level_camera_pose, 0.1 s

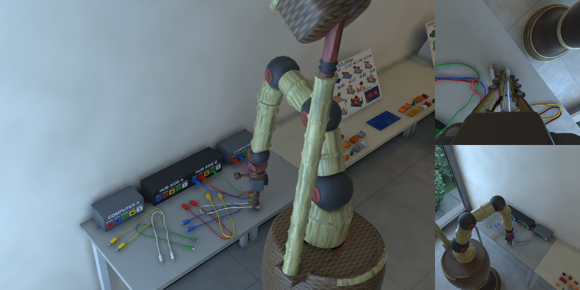R 191 1393 1407, 0 100 1, 4 1 -100, 10. Base. Camera 1423, 2 61 79, 100 -3 0
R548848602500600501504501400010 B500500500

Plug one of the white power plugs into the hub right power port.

R548837603500600501504501400007
